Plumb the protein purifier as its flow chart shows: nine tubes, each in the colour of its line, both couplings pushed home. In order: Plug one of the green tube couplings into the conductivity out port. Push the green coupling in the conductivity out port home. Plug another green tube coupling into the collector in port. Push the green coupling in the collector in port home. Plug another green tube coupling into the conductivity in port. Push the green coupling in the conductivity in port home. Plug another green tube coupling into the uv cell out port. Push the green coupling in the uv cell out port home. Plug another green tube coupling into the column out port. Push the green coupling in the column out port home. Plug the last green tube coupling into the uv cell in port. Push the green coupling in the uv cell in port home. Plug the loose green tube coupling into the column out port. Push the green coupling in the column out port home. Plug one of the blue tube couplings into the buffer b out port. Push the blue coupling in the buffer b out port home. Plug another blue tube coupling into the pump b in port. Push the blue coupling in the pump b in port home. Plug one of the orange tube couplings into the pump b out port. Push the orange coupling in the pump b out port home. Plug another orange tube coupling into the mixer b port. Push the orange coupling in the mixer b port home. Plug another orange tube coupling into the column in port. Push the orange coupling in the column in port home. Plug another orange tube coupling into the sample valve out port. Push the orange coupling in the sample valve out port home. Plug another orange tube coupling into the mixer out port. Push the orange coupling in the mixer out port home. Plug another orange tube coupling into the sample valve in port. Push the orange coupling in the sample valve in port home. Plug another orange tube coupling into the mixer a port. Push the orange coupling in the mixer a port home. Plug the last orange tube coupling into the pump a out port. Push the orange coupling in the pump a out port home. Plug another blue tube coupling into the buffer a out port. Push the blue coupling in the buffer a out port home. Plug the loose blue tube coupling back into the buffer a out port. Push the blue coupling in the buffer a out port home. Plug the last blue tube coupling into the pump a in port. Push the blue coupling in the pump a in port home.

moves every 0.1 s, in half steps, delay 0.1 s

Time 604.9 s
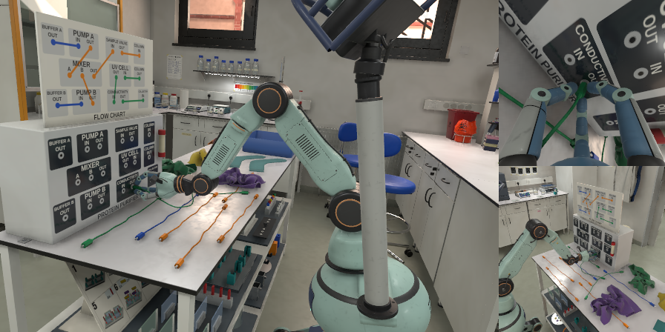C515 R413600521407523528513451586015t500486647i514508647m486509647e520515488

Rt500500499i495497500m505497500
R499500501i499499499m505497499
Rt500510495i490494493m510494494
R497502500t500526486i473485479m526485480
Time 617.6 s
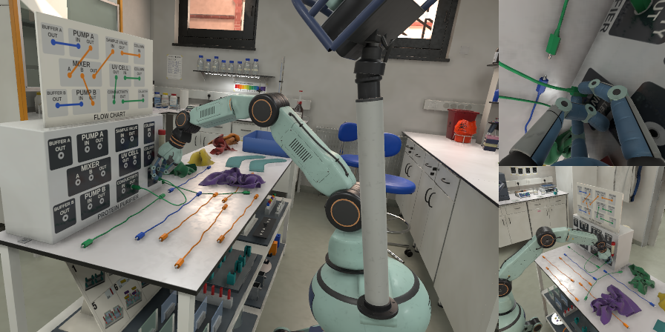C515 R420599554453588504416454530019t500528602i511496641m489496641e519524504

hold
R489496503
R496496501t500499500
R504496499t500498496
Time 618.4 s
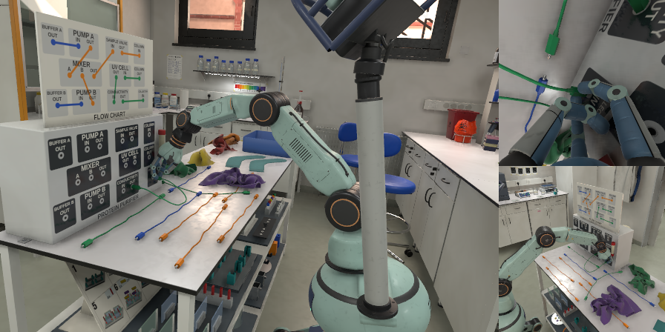C515 R420598554452588504417453530018t500527598i511496641m489496641e519523504

hold
R493496501499502496500
R486494503499504493500
R482494504500504494500
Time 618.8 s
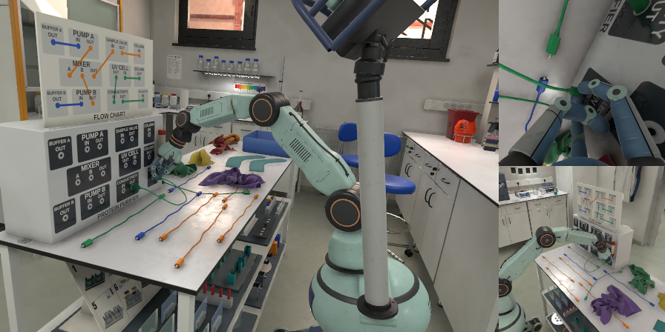C515 R420598554453588504416455530018t500527597i511496641m489496641e519524504

R479496507t500501505
R480496506
Rt500501502
R493496501t500500499
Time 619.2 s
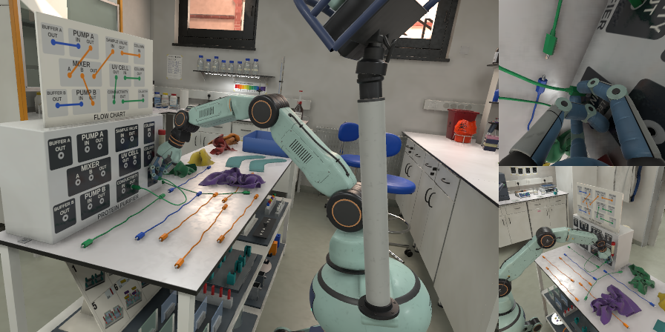C515 R419598554453588506418454534020t500528601i512493641m489494640e518524504

R501496499t500498495
R501496499t500499496
hold
hold
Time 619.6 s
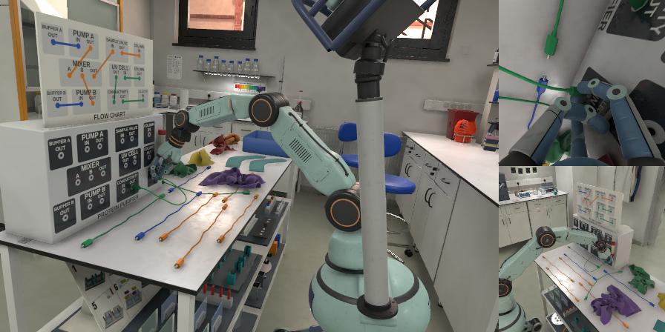C515 R420598554454589505417455533018t500527597i511495641m489495641e519524504

R497496500
R500496500
R513500496501494501500
R527502493503492506500
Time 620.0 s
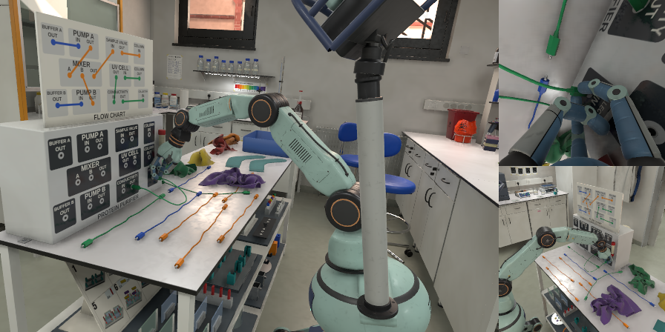C515 R420598554455589505416456532018t500527597i511496641m489496641e519524504

R530502493t500501504
R523502494t500501503m520499489
Rt500501503i480499488
hold
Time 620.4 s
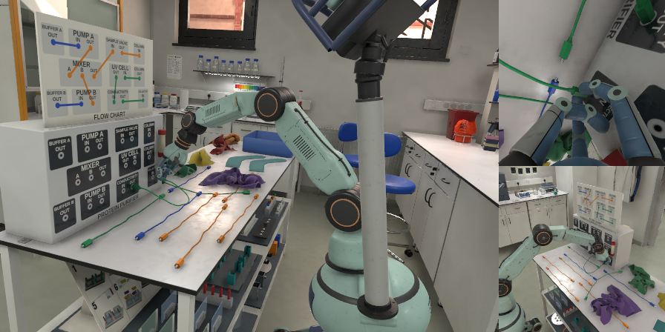C515 R425599552452588504417453529018t500528600i511498642m489498642e523519502

Rt500500502
Rt500500502
R504500499
R520496494500502500500
R540490489501508501500
R558488482503520503500
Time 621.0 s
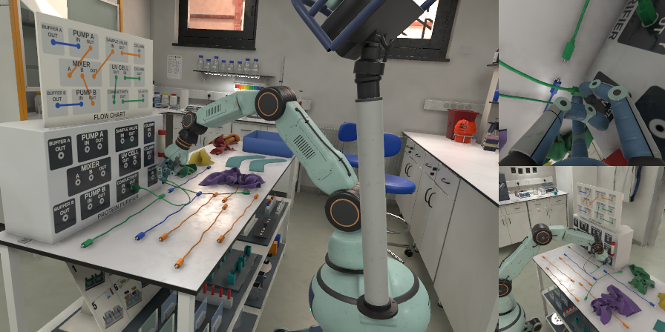C515 R427599552452588504417453530018t500528603i511498642m489498642e524517501

R571488478503532503500
R572490476506540503500
R567492479506544503500
R555494482506542503500
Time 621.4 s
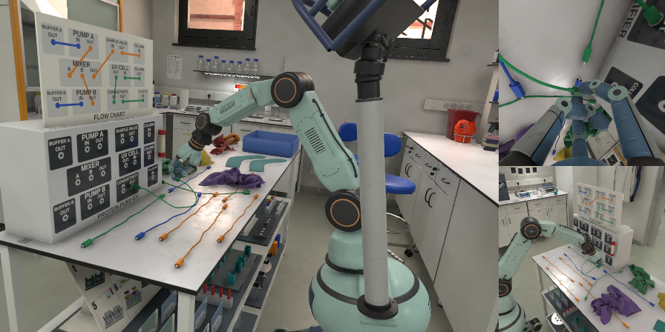C515 R441596548452586517426450545018t500528603i511498642m489498642e535506492

R545496486506536500500
R538496487506532500500
R535498490504530501500
R534498492504530501500
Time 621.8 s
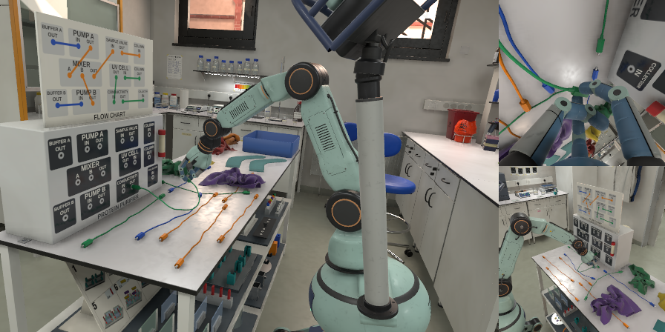C515 R452595545458584533442446562018t500528603i511498642m489498642e543500485

R534498492506530500500
R535500490506532500500
R540498492506536500500
R547498493507544499500
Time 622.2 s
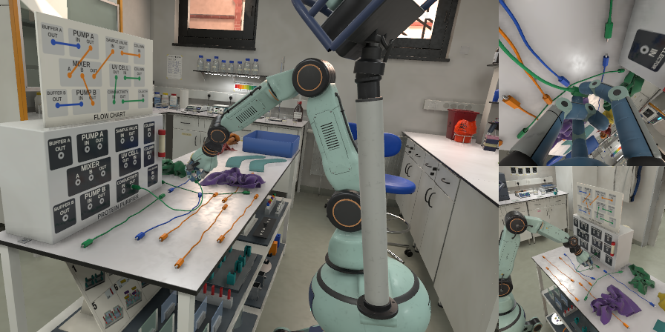C515 R461595543467582547461443572018t500528603i511498642m489498642e547497481

R554500495508550500500
R561502496510556499500
R565508503511560497500
R564520519510560496500
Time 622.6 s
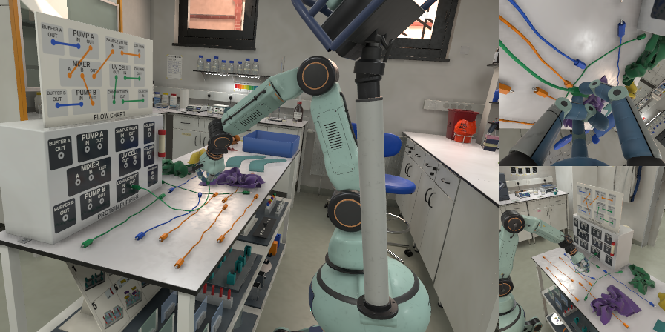C515 R472595543484579559485439578018t500528603i511498642m489498642e548497479

R556534531510560496500
R538554538509556494500
R518568538507548493500
R506566525504530496500
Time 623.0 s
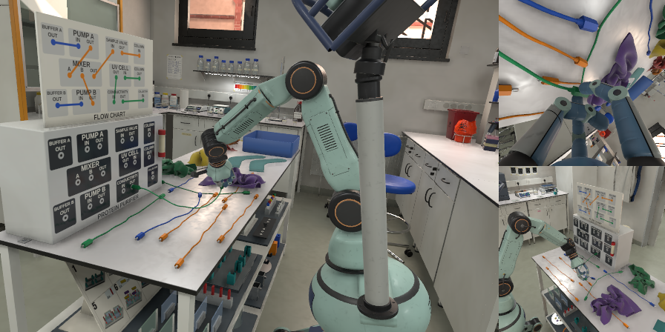C515 R484602549514575565517434573018t500528603i511498642m489498642e538502483

R501556513503514497500
R501530504501506499500
R500512500500502500500
hold
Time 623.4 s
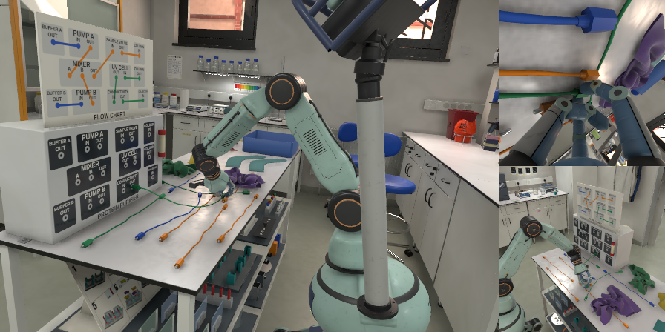C515 R485612552525573564526432568018t500528603i511499642m489500642e528509487

hold
R501508501i498502497m502501497
Ri510506499m490506499
Ri510506498m490505498
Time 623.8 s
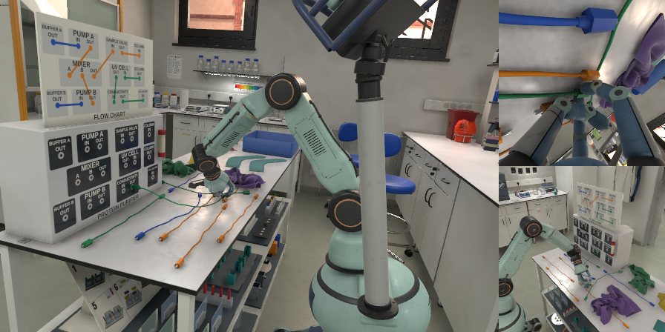C515 R485612552525573564527432568018t500528603i512500642m488501642e528509487

Ri511505498m489505498
Ri513507500m487507500
Ri507505503m493505503
Rt500500499i502503503m497503503
